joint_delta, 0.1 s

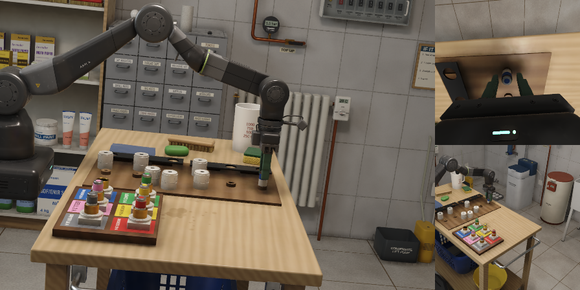R joints 0 66 40 0 74 0, 769 -63 906, 0 0 -100, 1 -100 0, 40. Torso joints 476. Base. Camera 502 -1957 1447, 7 97 -24, 99 -4 10

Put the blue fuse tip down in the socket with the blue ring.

R500502501500497500500
